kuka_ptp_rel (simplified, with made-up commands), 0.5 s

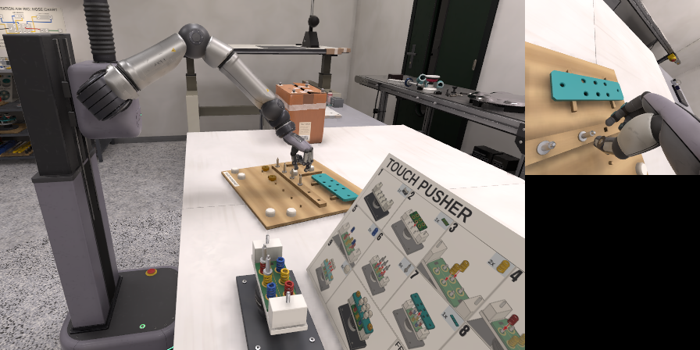R joints 125 -16 -7 82 -36 -23 83, 615 -157 825, 0 0 -100, 77 -64 0, 10, tips 12 23 105, 13 55 105, 6 36 62, -8 34 55. Torso joints 684. Base. Camera 303 -1099 1220, 18 90 -39, 98 -19 2

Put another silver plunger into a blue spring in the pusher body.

PTP_REL {A1 -6.53, A2 -2.04, A3 -3.24, A4 -2.54, A5 0.16, A6 3.50, A7 2.85}
GRIP(10.4)
